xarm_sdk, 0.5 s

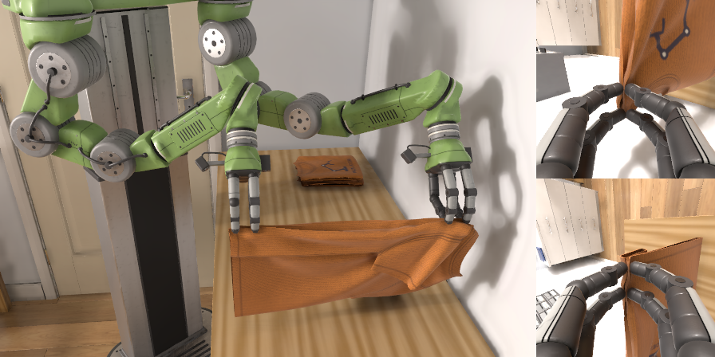R 471 -59 1085, 51 -38 -78, -63 46 -63, 1, tips 18 -5 146, 18 12 146, -18 8 146, -18 -8 147. L 712 266 1087, 51 -37 -78, -62 46 -63, 0, tips 18 6 147, 18 -10 148, -18 -6 148, -18 8 147. Base. Camera 1032 -485 1554, -67 58 -46, 65 76 0
right.set_servo_cartesian([471.3, -58.9, 1085.4, -140.9, -0.3, -126.3])
right.set_gripper_position(5)
right.move_thumb(18.3, -4.5, 146.3)
right.move_index(18.4, 12.2, 146.0)
right.move_middle(-18.4, 8.5, 146.4)
right.move_ring(-18.4, -7.6, 146.5)
left.set_servo_cartesian([712.0, 266.4, 1086.8, -140.9, 0.3, -126.2])
left.set_gripper_position(1)
left.move_thumb(18.4, 5.7, 146.8)
left.move_index(18.4, -10.5, 147.6)
left.move_middle(-18.4, -6.3, 147.7)
left.move_ring(-18.4, 8.5, 147.1)
base.move(0.0, 0.0, 0.0)

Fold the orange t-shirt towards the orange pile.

right.set_servo_cartesian([502.5, -82.3, 1133.2, -131.4, 0.0, -126.5])
right.set_gripper_position(0)
right.move_thumb(18.4, 23.5, 128.1)
right.move_index(18.4, -27.6, 119.8)
right.move_middle(-18.4, -31.2, 118.4)
right.move_ring(-18.4, 31.1, 118.9)
left.set_servo_cartesian([743.0, 243.7, 1134.5, -131.6, 0.2, -126.4])
left.set_gripper_position(0)
left.move_thumb(18.4, -23.9, 127.6)
left.move_index(18.4, 30.9, 117.7)
left.move_middle(-18.4, 35.2, 116.3)
left.move_ring(-18.4, -32.5, 118.1)
base.move(0.1, -0.2, 0.0)
